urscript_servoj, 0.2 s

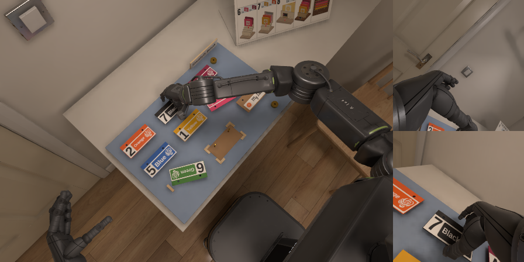R joints 72 26 -80 80 46 -62 63, 642 -61 44, 0 15 -99, 100 1 0, 42, tips 13 1 104, 13 77 105, 5 36 62, -8 33 55, -18 32 50. L joints 10 57 17 115 102 -43 63, 506 290 340, 25 -97 1, -97 -25 1, 81, tips 13 10 103, 18 -89 104, 3 -89 105, -11 -90 102, -24 -88 86. Torso joints 696. Camera 342 179 868, 20 -26 -94, -74 -67 3
servoj([1.2497, 0.4490, -1.3899, 1.4001, 0.7999, -1.0770, 1.0974]) # right
rq_move(121) # right
set_thumb([0.013, 0.001, 0.104]) # right
set_index([0.013, 0.077, 0.105]) # right
set_middle([0.005, 0.036, 0.062]) # right
set_ring([-0.008, 0.033, 0.055]) # right
set_little([-0.018, 0.032, 0.050]) # right
servoj([0.1794, 0.9884, 0.2980, 2.0106, 1.7833, -0.7419, 1.0988]) # left
rq_move(0) # left
set_thumb([0.013, 0.010, 0.103]) # left
set_index([0.018, -0.089, 0.104]) # left
set_middle([0.003, -0.089, 0.105]) # left
set_ring([-0.011, -0.090, 0.102]) # left
set_little([-0.024, -0.088, 0.086]) # left
set_torso([0.696])

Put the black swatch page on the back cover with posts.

servoj([1.2301, 0.4397, -1.4020, 1.3786, 0.7771, -1.0533, 1.1122]) # right
rq_move(120) # right
